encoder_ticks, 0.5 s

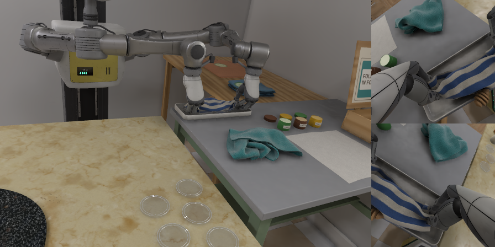R joints 105 3 -73 64 96 -87 91, 568 272 827, -53 14 -83, 83 -8 -55, 0, tips 16 37 135, 24 53 135, 7 55 136, -11 51 131. L joints 85 85 -80 92 106 -83 22, 588 484 828, -55 -3 -84, -84 9 54, 0, tips 17 -40 135, 27 -54 136, 7 -54 135, -11 -51 131. Torso joints 466. Base. Camera 1417 -284 1245, -76 48 -44, 48 87 13
3242,2077,1221,2772,3139,1059,3078,0,16,37,135,24,53,135,7,55,136,-11,51,131,3012,3014,1142,3097,3254,1104,2293,0,17,-40,135,27,-54,136,7,-54,135,-11,-51,131,466,0,0,2048

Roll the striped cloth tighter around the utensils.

3251,2088,1202,2804,3099,1077,3099,0,18,59,127,22,40,130,6,49,133,-11,51,131,3003,3032,1153,3121,3236,1157,2301,0,19,-61,127,22,-41,131,6,-49,133,-11,-51,131,466,0,0,2048
